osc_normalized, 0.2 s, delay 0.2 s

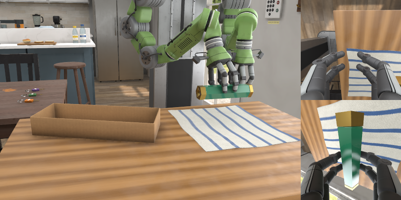R 431 8 112, 41 13 -90, -91 -1 -41, 39, tips 18 -28 146, 18 27 146, -18 27 146, -18 -27 147. L 292 142 89, 0 0 -100, 100 1 0, 30, tips 18 23 147, 18 -23 147, -18 -23 147, -18 23 147. Base. Camera 1277 -436 340, -94 20 -28, 21 98 0

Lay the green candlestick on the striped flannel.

[0.001, -0.007, -0.001, 0.005, 0.001, 0.000, 0.62, 0.000, 0.000, 0.000, 0.000, 0.000, 0.000, 0.000, 0.000, 0.000, 0.000, 0.000, 0.000, 0.001, -0.007, 0.001, 0.005, 0.001, 0.000, 0.52, 0.000, 0.000, 0.000, 0.000, 0.000, 0.000, 0.000, 0.000, 0.000, 0.000, 0.000, 0.000, 0.001, -0.010, 0.000]
